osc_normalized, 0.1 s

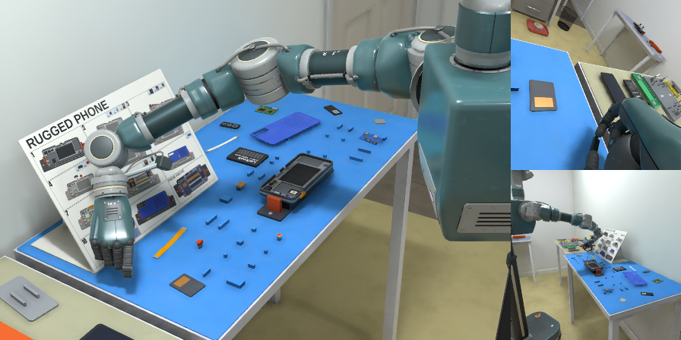R 597 -137 24, 0 7 -100, -22 97 7, 11, tips 18 29 106, 18 64 108, 6 45 63, -10 43 56, -22 42 51. Base. Camera 288 830 799, 6 -86 -50, -100 -5 -3

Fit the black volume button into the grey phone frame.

[-0.012, 0.000, 0.131, 0.000, 0.000, 0.000, 1.00, 0.000, 0.000, 0.000, 0.000, 0.000, 0.000, 0.000, 0.000, 0.000, 0.000, 0.000, 0.000, 0.000, 0.000, 0.000, 0.000, 0.000, 0.000]
